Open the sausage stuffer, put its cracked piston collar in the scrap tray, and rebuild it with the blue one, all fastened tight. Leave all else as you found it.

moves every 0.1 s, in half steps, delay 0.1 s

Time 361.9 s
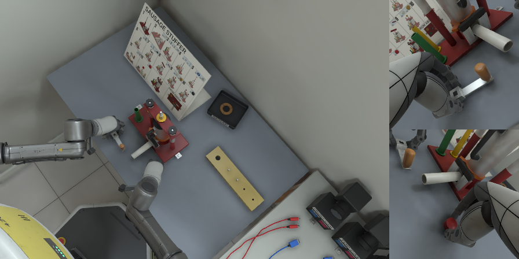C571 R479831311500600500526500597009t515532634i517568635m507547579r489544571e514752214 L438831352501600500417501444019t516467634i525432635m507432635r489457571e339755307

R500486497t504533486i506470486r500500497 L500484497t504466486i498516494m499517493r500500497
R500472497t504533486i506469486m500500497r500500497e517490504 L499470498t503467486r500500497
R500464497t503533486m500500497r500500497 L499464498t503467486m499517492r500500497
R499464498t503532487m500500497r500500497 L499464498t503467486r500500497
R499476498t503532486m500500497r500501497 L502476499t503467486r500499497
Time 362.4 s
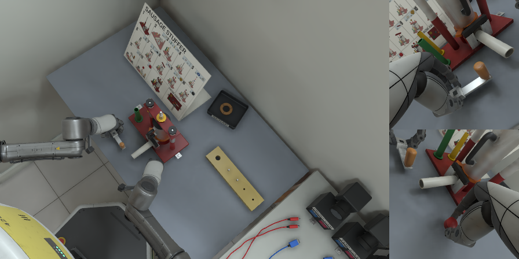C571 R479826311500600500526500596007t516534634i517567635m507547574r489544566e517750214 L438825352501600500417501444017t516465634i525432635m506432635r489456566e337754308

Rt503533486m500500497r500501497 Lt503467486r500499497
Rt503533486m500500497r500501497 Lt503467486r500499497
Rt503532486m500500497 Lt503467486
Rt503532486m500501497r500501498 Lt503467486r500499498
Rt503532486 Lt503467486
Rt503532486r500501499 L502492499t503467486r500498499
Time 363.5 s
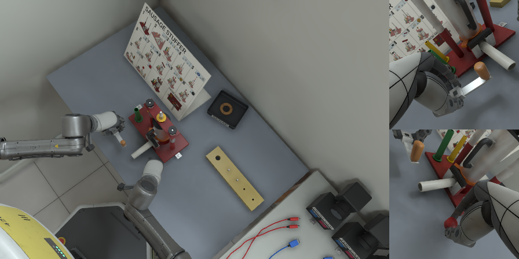C571 R479824311500600500526500596008t516534634i517567635m507549567r489546560e518749214 L440816352501600500418501443017t516466634i525432635m506433635r489453560e336752311

Rt503532486 L534404497500496500500t503467486
Rt502532486 L534402497500496500500t502467486
Rt502532486 L534400497499496498500t502467486
Rt502532486 L536400499499496498500t502467486
Rt502532486 L536402499500496500500t502467486
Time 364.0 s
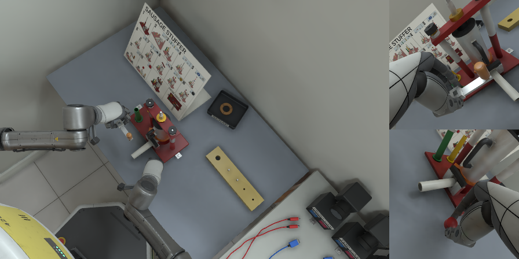C571 R479824311500600500526500596008t516534634i517567635m507549567r489546560e518749214 L449791352501600500420501440017t516466634i525432635m506433635r489453560e342751319

Rt502532486 L534402497500496500500t502467486
Rt502532486i506468485 L536402496500496500500t502467486
Rt502532486 L537404497500496500500t502467486e570488548
Rt502532486 L547410497500494500500t502467486e583486548
Rt502532486 L564424498500494500500t502467486m500517492
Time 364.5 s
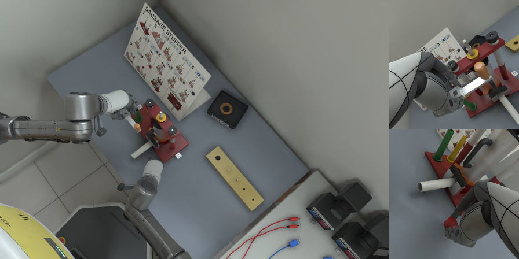C571 R479824311500600500526500596008t516534633i517567635m507549567r489546560e518749214 L459765352502600500423502437017t516466634i525432635m506433635r489453560e357749330

Rt502532486 L581446497500496500500t502467486
Rt502532486 L591470496500496500500t502467486
Rt502532486 L588486496t502467486m498517492
Rt502532486 L576494496502496499500t502467486
Rt502532486 L554502496t502467486
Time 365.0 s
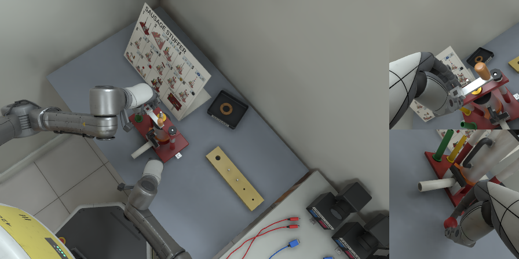C571 R480824311500600500526500596008t516534633i517567635m507549567r489546560e518749214 L480753352502600500425501433017t516466634i526433635m508433635r489453560e383746336

Rt502532486 L531508497t502467486
Rt502532486 L512510498t502467486
Rt502532486 Lt502467486
Rt502532486 L499500498t502467486
Rt502532486 Lt502467486
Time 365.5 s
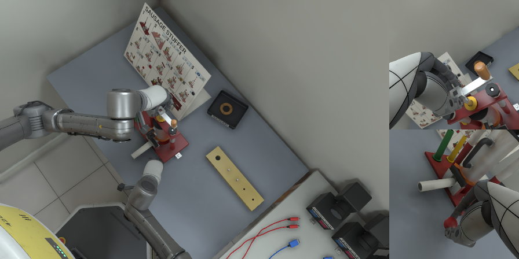C571 R479824311500600500526500596008t516534633i517567635m507549567r489546560e518749214 L488755352502600501426502432017t516466634i526432635m507433635r489453560e390746336

Rt502532486 Lt502467486
Rt502532486 L499502498t502467486
Rt502532486 L497506500500498500500t502467486
Rt502532486 L497508500500496500500t502467486
Rt502532486 L497510500501496502500t502467487
Rt502532486 L499510498t502467487
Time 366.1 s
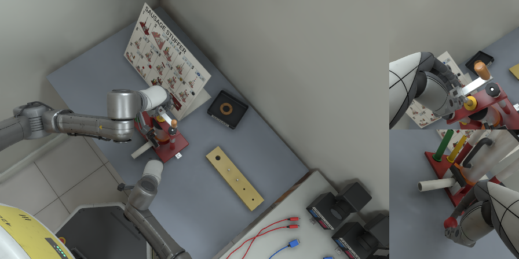C571 R480824311500600500526500596008t516534633i517567635m507549567r489546560e518749214 L488756352502600501427502431017t516466634i526432635m507433635r489453560e390746335

Rt502532486 L499510498t502467486
Rt502532486 L499510498t502467486m498518492
Rt502532486 L499510498t502467486
Rt502532486 L499508498t502467486
Rt502532486 L499506498t502467486
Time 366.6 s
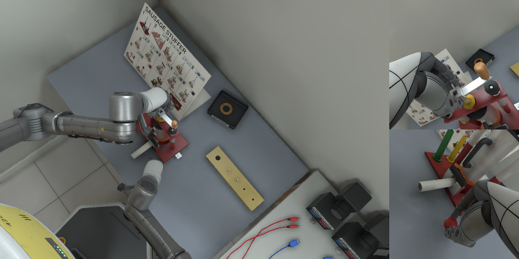C571 R480824311500600500526500596008t516534633i517567635m507549567r489546560e518749214 L488759352501600501428502431017t516466634i525432635m506433635r489453560e389747334

Rt502532486 Lt502467486
Rt502532486 Lt501467486
Rt502532486 Lt501467486m500518491
Rt502532486 Lt501467486
Rt502532486 L499502498t501467486
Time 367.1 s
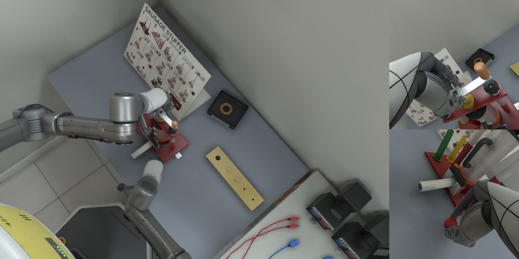C571 R480824311500600500526500596008t516534633i517567635m507549567r489546560e518749214 L488760352501600501428502431017t516466634i525432635m506433635r489453560e389748334

Rt502532486 L499508498t501467486
Rt502532486 L497514497t501467486
Rt502532486 L497514497t501472489i498513496m499515493
Rt502532486 L499508498t500488497i499506499m500507498
Rt502532486 L499502498t500501500i500499500m500501500
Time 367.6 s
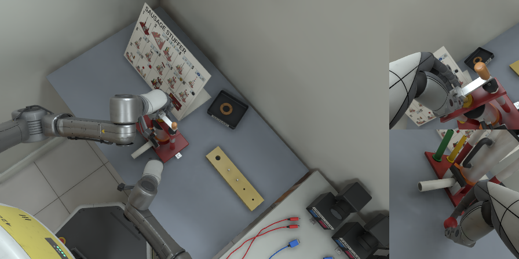C571 R480824311500600500526500596008t516534633i517567635m507549567r489546560e518749214 L488763352501600501428502431017t516466634i525432635m507433635r489453560e388748333

Rt502532486 Lm500499500
Rt502532486
Rt502532486 Lt500500499i500499500m500499500
Rt502532486 Lt500501500i500498500m500498500
Rt502532486 Lt499507500i500493500m500494500r500501502
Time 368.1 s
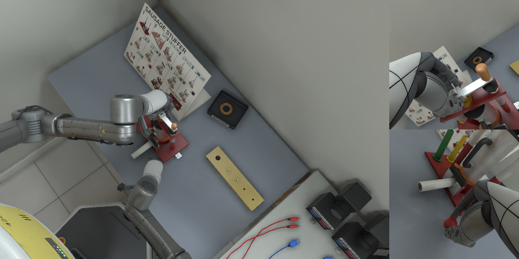C571 R480824311500600500526500596008t516534633i517567635m507549567r489546560e518749214 L488764352501600501428502431022t515468634i526430635m507430635r489453560e388748333

Rt502532486 Lt499509500i500491500m500491499r500502506
Rt502532486 Lt499507500i500493500m500494500r500503507
Rt503532486 Li500498500r500502507
Rt503532486 Lr500501505
Rt503532486 Lr500500504
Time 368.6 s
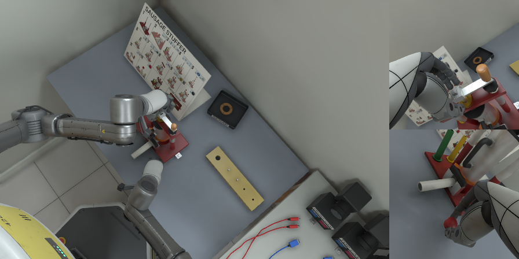C571 R480824311500600500526500596008t516534633i517567635m507549567r489546560e518749214 L488764352501600501428502431039t514477634i526422635m507422635r489456568e388748333

Rt503532486 L499488498t500499500r500500502
Rt503532486 L497474497
Rt503532486 L495462491e510488512
Rt503532486 L489454483e510488512
Rt503532486 L485458479e509494508
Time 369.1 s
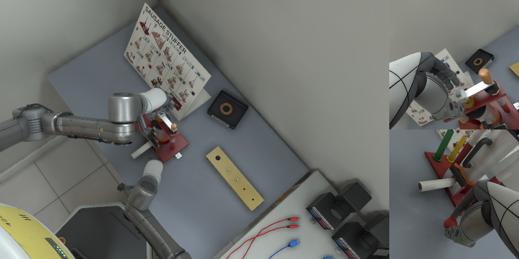C571 R480824311500600500526500596008t516534633i517567635m507549567r489546560e518749214 L488758351502600501428502431038t514476634i526422635m507422635r489456571e389747334

Rt503532486 L485472479e507498502
Rt503532486 L490484485
Rt503532486
Rt503532486
Rt503532486
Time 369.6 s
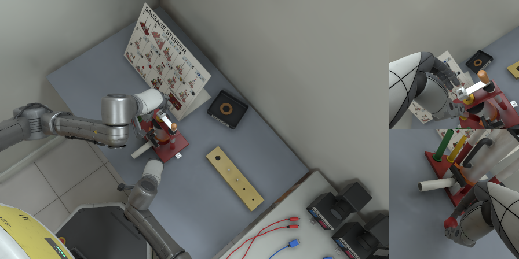C571 R480824311500600500526500596008t516534633i517567635m507549567r489546560e518749214 L485753348501600501428502431038t514476634i526422635m507422635r489456571e390747335

Rt503532486 L497498500
R498488501t503532486 L491500508497502500500
R500474503t503532486 L484502521493508498500
R502450509t503532486 L472504542489516493500
R502430514500498500500t503532486e530476519 L461504556485524492500
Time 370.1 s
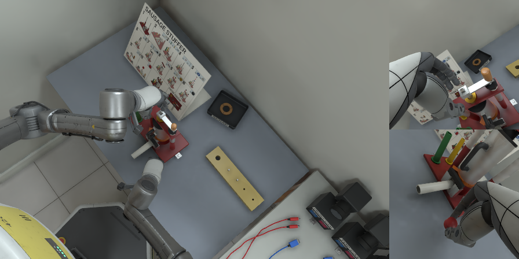C571 R480820311500600500526500596008t516534633i517567635m507549567r489546560e518749214 L483753351502600498425500434038t514476634i526422635m507422635r489456571e387746336

R501412520t503532486e536468527 L453506569484528490500
R503402519500498500500t503532486e537466531 L451506573484530490500
R504396520500498500500t503532486e536464533 L453506574481530490500
R503396519499496498500t503532486e534462537 L453506574481528490500
R504396520t503532486e531460539 L453506571481528490500
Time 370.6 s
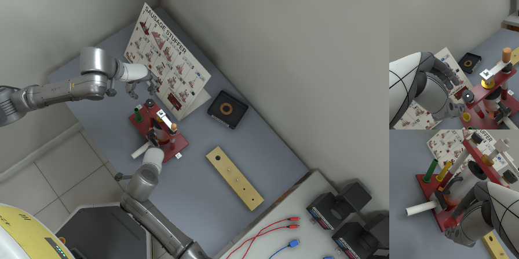C571 R481796317500600501524499597008t516534633i517567635m507549567r489546560e527741220 L472755369507598480410498456037t514476634i526422635m507422635r489456571e369740344

R504396520500498500500t503532486e529460541 L455506567484526490500
R504396520500498500500t503532486e528458542 L466502555488520492500
R504396517t503532486e528456545 L477500538490514495500
R504396517500498500500t503532486e525452547 L489498518495508497500
R506398519498496501500t503532486
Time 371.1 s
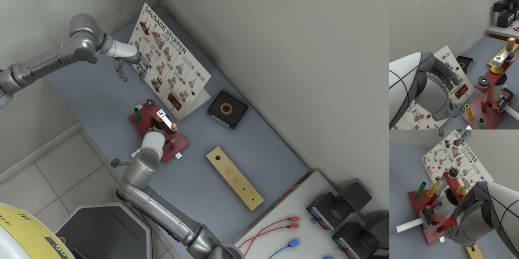C571 R482769323500600501523499597008t516534633i517567635m507549567r489546560e534731230 L463757383509594467403500474037t514476634i526422635m507422635r489456571e360732351

R506404526t503532486
R509414535500498500500t503532486
R511438553500498500500t503532486
R517466572500496500500t503532486
R520492583t503532486e490470550
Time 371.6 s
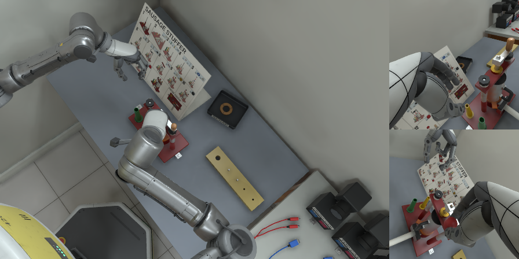C571 R484748334500600500520500598008t516534633i517567635m507549567r489546560e538719243 L463757383509594467403500474037t514476634i526422635m507422635r489456571e360731351

R520508583502498499500t503532486e485478547
R517520567t503532486
R511528543t503532486 L499498496
R507534520t503532486
R504532507t503532486
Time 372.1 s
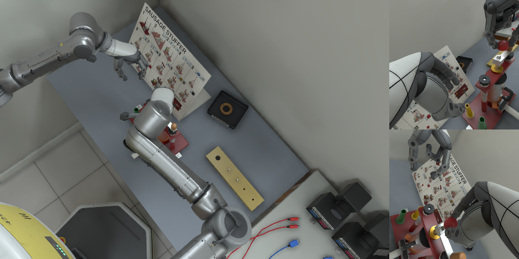C571 R488752351500600499518501598008t516534633i517567635m507549567r489546560e534714254 L463757383509594467403500474037t514476634i526422635m507422635r489456571e360731351

R503522500t503532486
Rt503532486
Rt503532486
Rt503532486
Rt503530487i505470486
R500502494t502525491i504475490
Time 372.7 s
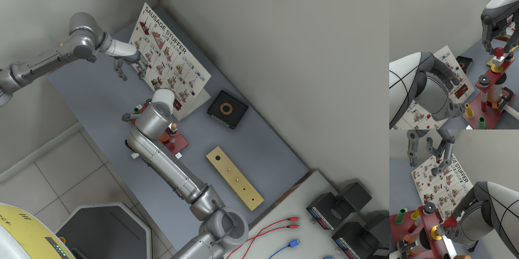C571 R489756352500600500519500598008t516534633i517567635m507549567r489546560e533717253 L463757383509594467403500474037t514476634i526422635m507422635r489456571e360731351

R500508494t501521493i503478492
R500512494t501519494i502481493
R500512497t501517495i499482494
R500510497t501516495i502484495
R499510496t501514496i502487496
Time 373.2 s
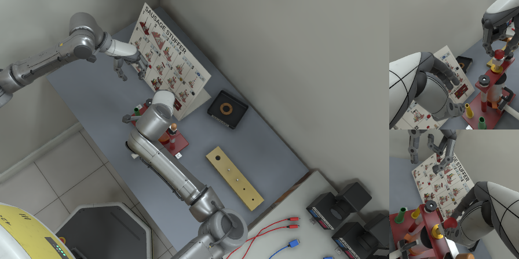C571 R489758352500600500519500598009t516533634i517567635m507549567r489546560e533718252 L463757383509594467403500474037t514476634i526422635m507422635r489456571e360731351

R499506496t500506499i501495499
R500502497t500499500i500500499
Ri500501500
Rt500499500
hold
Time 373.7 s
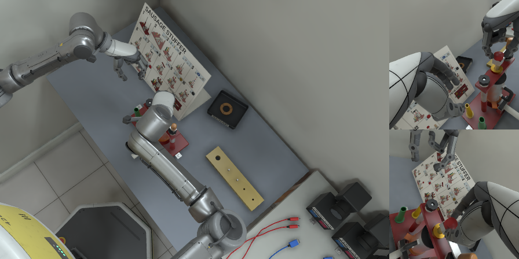C571 R489760352500600500519500598012t515531634i517569635m507549567r489546560e532719252 L463757383509594467403500474037t514476634i526422635m507422635r489456571e360731351

Rt500498500i500502500
Rt500497500i500503500
Rt500498500i500502500
Rt500498500i500501500m500499505r500498505
R500496497i500501500m500498508r500497507
R500486497m500499509r500498508
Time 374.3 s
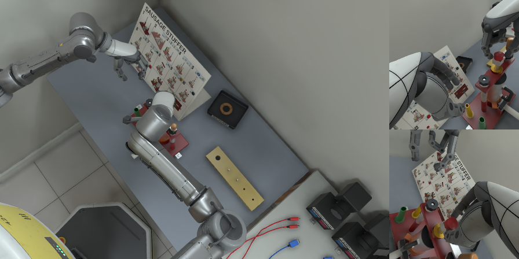C571 R489760352500600500519500598016t515528634i517572635m507548568r489546561e532719252 L463757383509594467403500474037t514476634i526422635m507422635r489456571e360731351

R500474497m500500506r500499506
R497468497m500500505r500500504
R497468497m500500502
R500478497m500500502
hold
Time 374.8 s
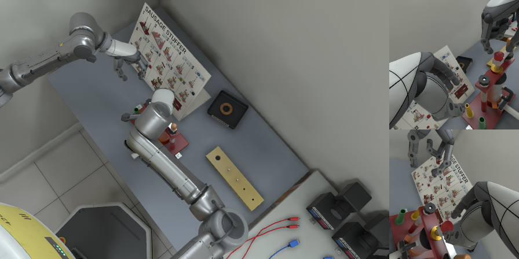C571 R488754352500600500519500598016t515528634i517573635m507547579r489543571e533717253 L463757383509594467403500474037t514476634i526422635m507422635r489456571e360731351

R500496497m500500502
hold
Rt501504500i500497500
Ri500496500
Rt501504500
Rt501503500i500496500
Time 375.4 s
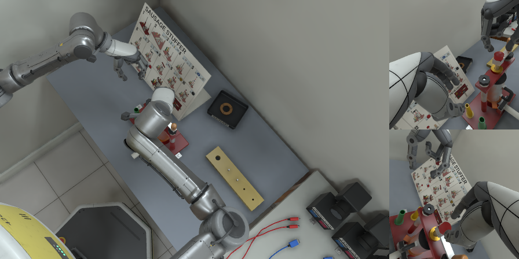C571 R488753352500600500519500598012t515530634i517571635m507547580r489543571e533716254 L463757383509594467403500474037t514476634i526422635m507422635r489456571e360731351

Rt501503500i500496500
Rt500503500i500496500
Rt500503500i500496500
Rt500503500i500496500
Rt500503500i500496500
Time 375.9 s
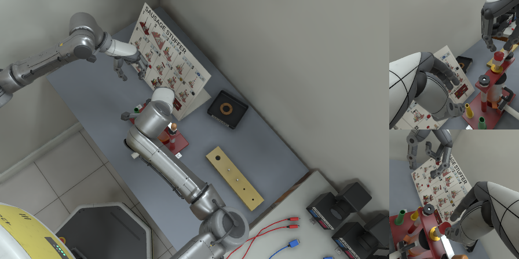C571 R488753352500600500519500598005t516535634i517565635m507547580r489543571e533716254 L463757383509594467403500474037t514476634i526422635m507422635r489456571e360731351

Rt501503500i501495500
Rt501503500i501495500
Rt501503500i501495500
Rt500503500i500495500
Rt500503501
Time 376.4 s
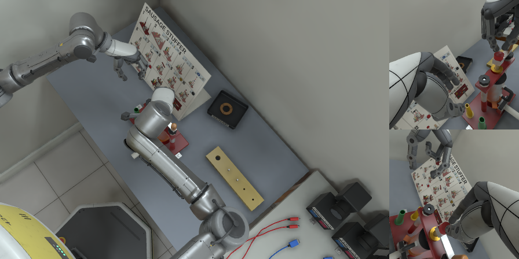C571 R488753352500600500519500598000t517539634i518559636m507547581r489543571e533716254 L463757383509594467403500474037t514476634i526422635m507422635r489456571e360731351

Rt500503501
Rt500504500
Ri500497499
Rt501507497i502492497m500500498r500500499
Rt500505498i501494498m500500496r500500497
hold
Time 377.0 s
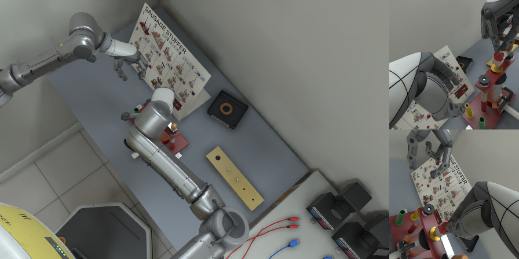C571 R488753352500600500519500598000t517543635i518555636m507547580r489543571e533716254 L463757383509594467403500474037t514476634i526422635m507422635r489456571e360731351

Rm500500496r500500497
R499502496m500500497r500501498
R500506497r500501498
R500510497
R500510497t501504499i501496499e503498500
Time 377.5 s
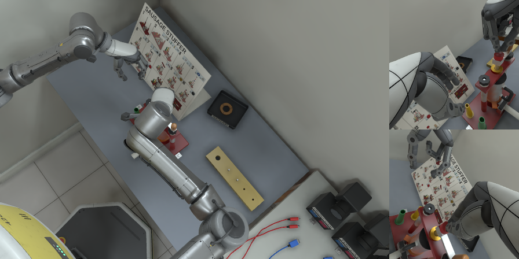C571 R488754352500600500519500598000t517543634i518555635m507547574r489544566e533717253 L463757383509594467403500474037t514476634i526422635m507422635r489456571e360731351

R500510497e503498500
R502510496i501495498e499502498
R500514494t501507498i501491497
R500518494
R502524496
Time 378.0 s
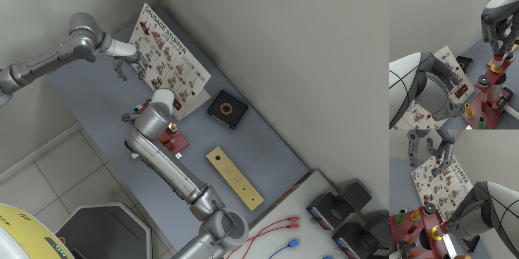C571 R488755352500600501518499598000t517543634i518556636m507547574r489544566e533717253 L463757383509594467403500474037t514476634i526422635m507422635r489456571e360731351

R502528496t501507498
R502532496t501508498
R502536496
hold
hold
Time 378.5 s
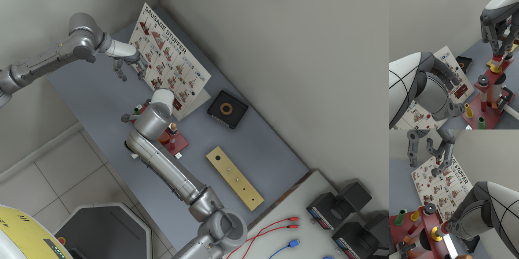C571 R488756352501600502518498598000t517543635i518555635m507547574r489544566e533717253 L462757383509594467403500474037t514476634i526422635m507422635r489456571e360731351

hold
R503524495
R502508493
R502480493
R504454492t501507497
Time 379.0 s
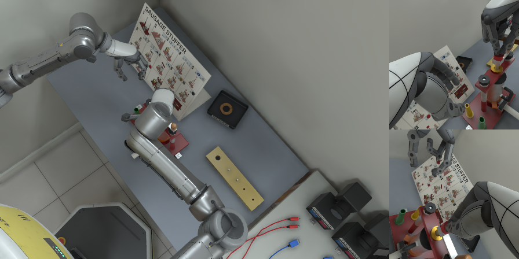C571 R488756352500600500518500598000t517543635i518555635m507547574r489544566e533717253 L463757383509594467403500474037t514476634i526422635m507422635r489456571e361731351

R512446480t499499499i500502500m500500501r500500501
R519460463t497483500i498521502m500500504r500499503
R534480445t495473500i498531501m500500506r500499505e538488455
R548496430t496474500i498532500e545492433
R558504420i500519498
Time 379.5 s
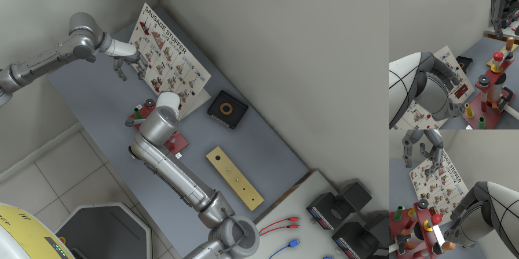C571 R494747344501600501519499598022t514523635i516576637m507547579r489543570e539713249 L463757383509594467403500474037t514476634i526422635m507422635r489456571e360732351

R559504415r500500501
R556502421
R547502431
R535502449
R523502465
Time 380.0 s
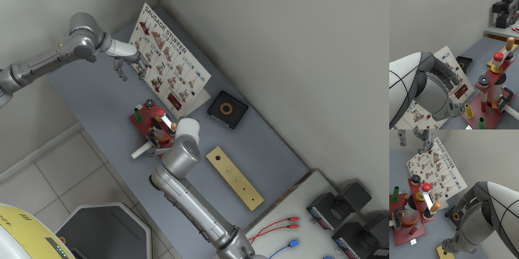C571 R508748324500600501519499598039t512513634i517589635m507547580r489543571e549712226 L463757383509594467403500474037t514476634i526422635m507422635r489456571e360732351

R510500484
hold
R499498498
hold
hold
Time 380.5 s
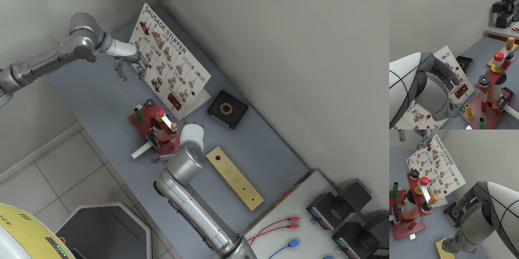C571 R511748322500600500519500598039t512513634i517589635m507547580r489543571e551711220 L463757383509594467403500474037t514476634i526422635m507422635r489456571e360732351

hold
hold
hold
hold
hold
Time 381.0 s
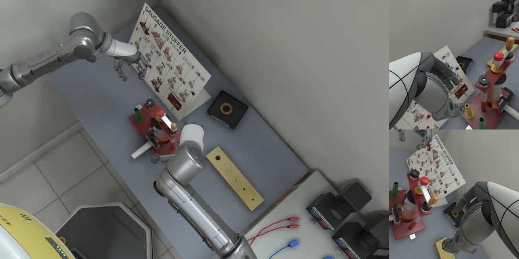C571 R510748321500600500519500598039t512513634i517589635m507547580r489543571e551711220 L463757383509594467403500474037t514476634i526422635m507422635r489456571e360732351

hold
hold
hold
hold
hold
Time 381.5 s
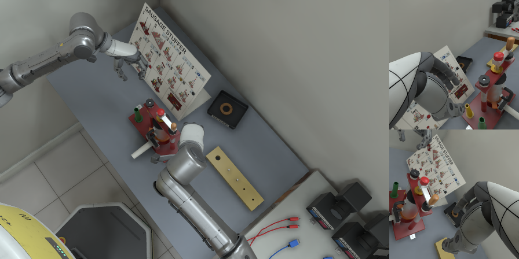C571 R510748321500600500519500598039t512513634i517589635m507547580r489543571e551711220 L463757383509594467403500474037t514476634i526422635m507422635r489456571e360732351

done
